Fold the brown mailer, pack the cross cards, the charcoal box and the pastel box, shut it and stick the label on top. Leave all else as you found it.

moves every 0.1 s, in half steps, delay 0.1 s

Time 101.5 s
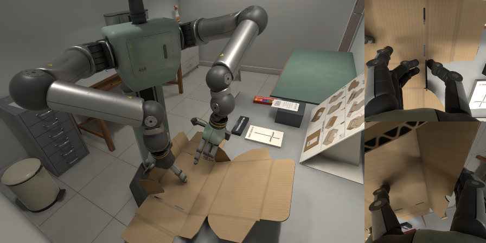C535 R470644379495594533416478550126t500414638i523574647m500574647r477574647e406546360 L516636391486598513554497584017t500512644i523427647m500478643r477480645e558534442

Rt500496496 Lr500492500
Rt500496496
Rt500496496
Rt500495496
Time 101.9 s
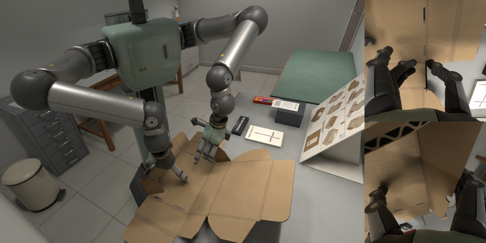C535 R470644379495594534416477550126t500411634i523574647m500574647r477574647e407546360 L516636391486598513554497584020t500512644i523427647m500474643r477471645e558534442

hold
Rt500498498
Rt500500499
Rt500501500
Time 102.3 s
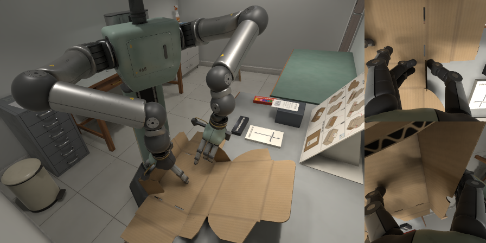C535 R470645379494594534417477550126t500408631i523574647m500574647r477574647e408546360 L516636391486598513554497584020t500512644i523427647m500474643r477470645e558534442

Rt500502500 L500502502
hold
R496506502t500503501
hold
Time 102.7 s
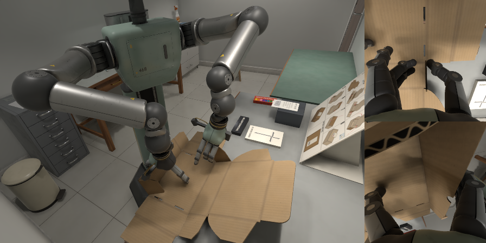C535 R471645379494594534417476550126t500409630i523574647m500574647r477574647e408546360 L516637391486598513554497584020t500512644i523427647m500474643r477470645e558534442

Rt500503501
R498504500503500506500 L504496500506500505500
R503502494505498511500t500504501 L511490495517500512500
R507500491507496513500 L515486492524498519500
R509500489507496513500t500503500e556490506 L515486492528498521500
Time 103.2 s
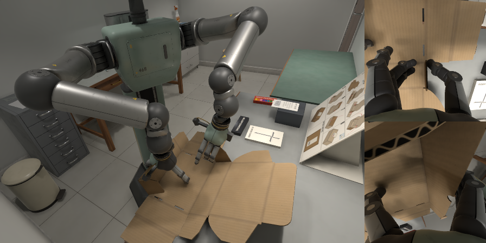C535 R471644378492593535417474549126t500410630i523574647m500574647r477574647e411546360 L517636391482597518554495584020t500512644i523427647m500474643r477470645e557534441

R510500487507496513500e557486509 L517486494528498523500
R512500487507496513500t500501500e561486511 L515486494528498523500
R509500491505496511500e549492510 L511488493520498516500
Rt500500499e537500508 L503490494
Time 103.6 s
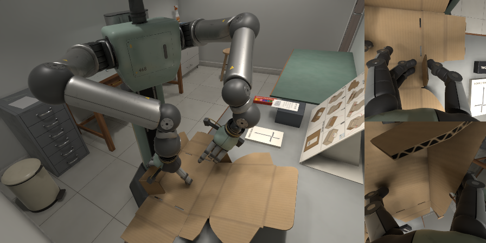C535 R474643375484591538417467545126t500416630i523575646m500574647r477574647e421542362 L520632389464585538555486583020t500512644i523427647m500474643r477470645e544538432

Rt500501499i500499501
Ri500498502
Rt500501499i500497502
Rt500502499i500494502
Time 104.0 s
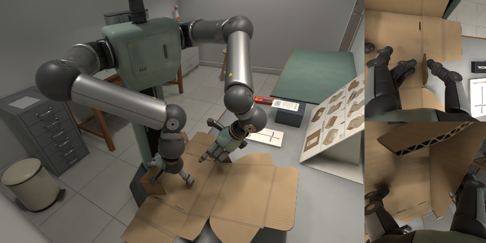C535 R474643375483591539417465544126t500417629i523576646m500574647r477574647e423542363 L521632388463584540555485582020t500512644i523427647m500474643r477470645e543538431

hold
Rt500501499i500497500
Rt500501499i500498500
Rt500502499
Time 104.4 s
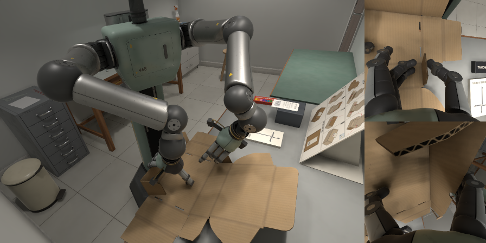C535 R474643375482590539418464544126t500418628i523574646m500574647r477574647e423542363 L521632388463584540555485582020t500512644i523427647m500474643r477470645e543538431

hold
Ri500499502
Rt500501500i500498502
Lt500501501m500506502r500506502
Ri500494503 Lm500509500r500509501
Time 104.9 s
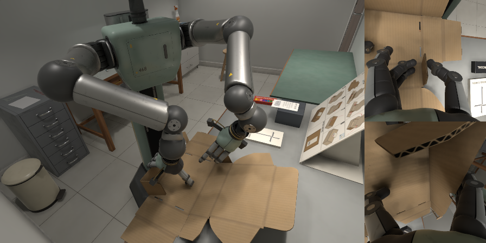C535 R474643375481590539418464544126t500420626i523576646m500574647r477574647e424542363 L521632388463584540555485582020t500512644i523427647m500474643r477470645e543538431

Ri500493503 Lt500499500m500514495r500514496
Ri500492503 Lt500479489m500514495r500514496
Ri500495501 Lt500474484m500513494r500514495
Ri500498500 Lt500475483m500513494r500513494
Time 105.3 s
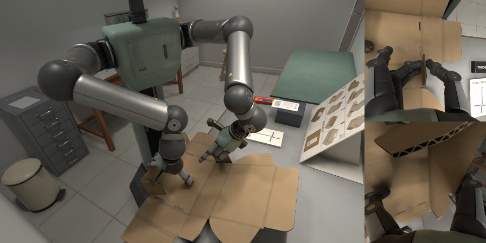C535 R474643375481590539418464544126t500421627i523572648m500574647r477574647e424542363 L521632388463584540555485582000t500503641i523427647m500487640r477487642e543538431

Ri500501499 Lt500477482r500513494
Ri500502498 L499498506t500478481m500513494r500513494
Rt500501499i500503498 L499498506t500478481r500513494
Lm500514494
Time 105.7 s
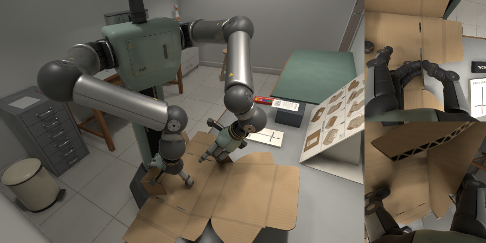C535 R474643375482590539418464544126t500421626i523573646m500574647r477574647e423542363 L521632389463584540555485582000t500501639i523427647m500486639r477489641e543538432

Ri500501500 Lm500515494
Ri500499501 Lt500480483r500510495
hold
R498496502498500498500
R490484501495498489500
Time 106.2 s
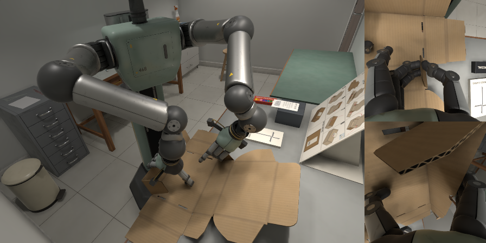C535 R474643375482590539418464544126t500422626i523574646m500574647r477574647e423542363 L521632389463584540555485582000t500500638i523427647m500485639r477490641e543538432

R484470500492496483500
R486476502492498485500
hold
R502498502500500500500
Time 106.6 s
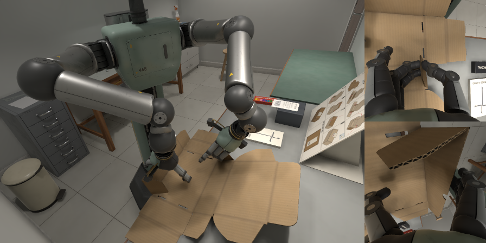C535 R472640374490593534414474544126t500422626i523574646m500574647r477574647e413539361 L520632389463584540555485582000t500500638i523427647m500485639r477490641e543538432

hold
hold
Rt500504508
Rt500505509
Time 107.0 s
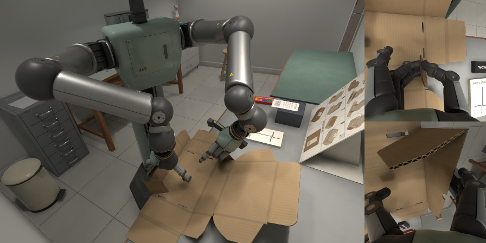C535 R472639374490593535414474544126t500422626i523574646m500574647r477574647e413539361 L521632388463584540555485582000t500500638i523427647m500485639r477490640e543538432

Rt500510510
R500500502t500504508
Rt500503508
Rt500503507
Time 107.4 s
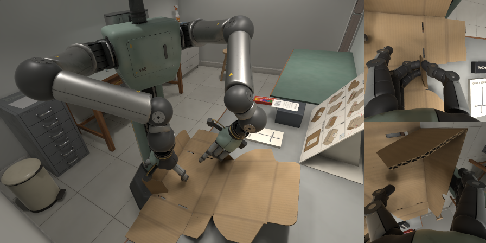C535 R472640374490593535414474544126t500427637i523574646m500574647r477574647e413539361 L521632389463584540555485582000t500500638i523427647m500485639r477490640e543538432

Rt500503506
Rt500502505
Rt500498503
Rt500497501
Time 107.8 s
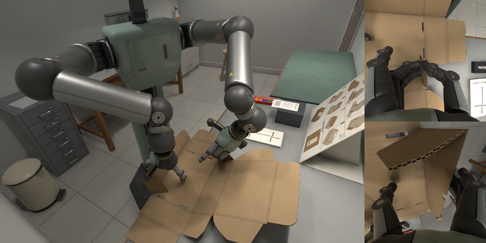C535 R472640374490593535414474544126t500428644i523574646m500574647r477574647e413539361 L521632389463584540555485582000t500500638i523427647m500485639r477490640e543538432

hold
hold
R502506504
R506512505
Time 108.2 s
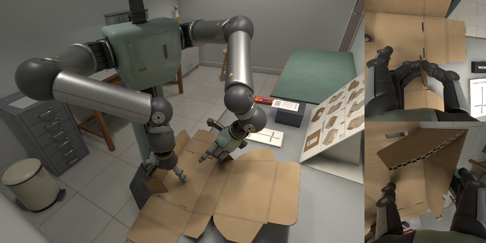C535 R472640374490593535414474544126t500424645i523574646m500574647r477574647e413539361 L521632389463584540555485582000t500500638i523427647m500485639r477490640e543538432

R507516507
R507514507
R501512506
hold
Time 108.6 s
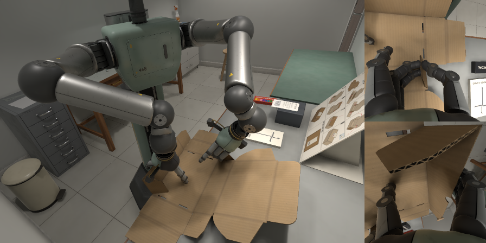C535 R473642375491594534414475545126t500425645i523574646m500574647r477574647e414541361 L521632389463584540555485582000t500500638i523427647m500485639r477490640e543538432

hold
R500508504504500504500t500499499
Rt500498499 Lt500498498m500498499r500492501
Lt500516505m500494499r500492500
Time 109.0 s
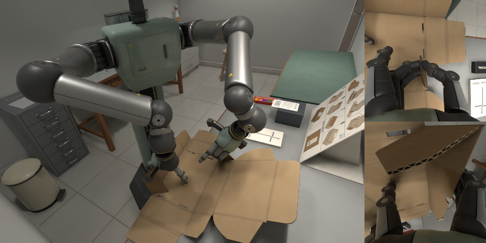C535 R473642375492594533414477545126t500425645i523574646m500574647r477574647e413541361 L521632389463584540555485582000t500500638i523427647m500485639r477490640e543538432

Rt500497499 Lt500520507m500492500r500492500
Rt500498499 Lt500523508m500491501r500491501
Lt500520505m500489501r500490501
Rt500500499 Lt500505501m500491501r500489501
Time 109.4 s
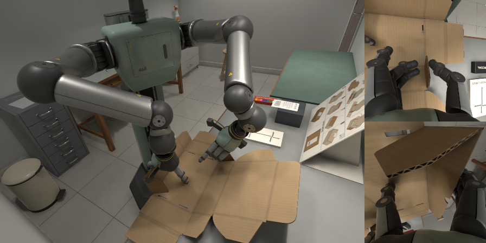C535 R473643375492594534414476545126t500423644i523574646m500574647r477574647e413541361 L520631389463584540555485582025t500519645i523427647m500476639r477480641e543538432

Rt500501501 Lt500491498r500489501
Rt500502502 Lt500485496m500498501r500491500
Rt500503502 Lt500478492r500494500
Rt500504502 Lt500477489
